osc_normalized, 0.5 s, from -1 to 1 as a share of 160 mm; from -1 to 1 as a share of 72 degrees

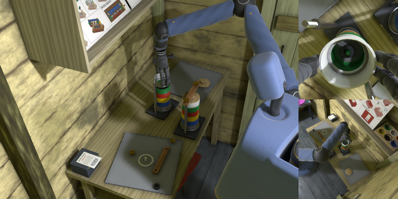R 830 -205 241, 1 0 -100, -88 47 -1, 90, tips 0 -59 176, 15 54 178, -15 54 178. Base. Camera -271 932 1432, 56 -52 -65, -71 -70 -5

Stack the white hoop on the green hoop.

[-0.006, 0.005, -0.026, 0.000, 0.000, 0.000, 0.00, 0.000, 0.000, 0.000, 0.000, 0.000, 0.000, 0.000, 0.000, 0.000, 0.000, 0.000, 0.000]
